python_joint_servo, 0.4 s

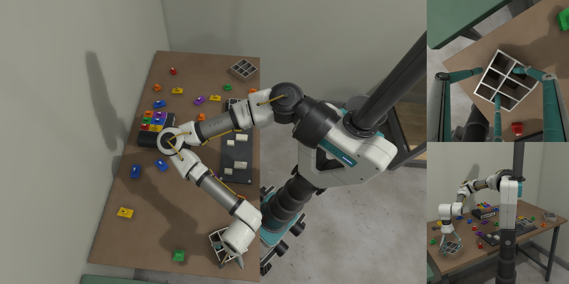R joints 69 36 -98 129 63 -86 -156, 389 -47 903, 0 0 -100, -32 -95 0, 81, tips 0 -47 199, 41 24 200, -40 23 199. Torso joints 473. Base. Camera 519 -17 1946, -35 -36 -86, -72 69 0
arm.servo_j([1.197, 0.631, -1.712, 2.256, 1.104, -1.497, -2.724])
arm.gripper.move(0.081)
arm.move_thumb(0.000, -0.047, 0.199)
arm.move_index(0.041, 0.024, 0.200)
arm.move_middle(-0.040, 0.023, 0.199)
torso.move(0.473)
base.move(0.000, 0.000, 0.000)

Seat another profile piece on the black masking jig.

arm.servo_j([1.190, 0.630, -1.717, 2.252, 1.094, -1.492, -2.726])
arm.move_middle(-0.041, 0.023, 0.199)
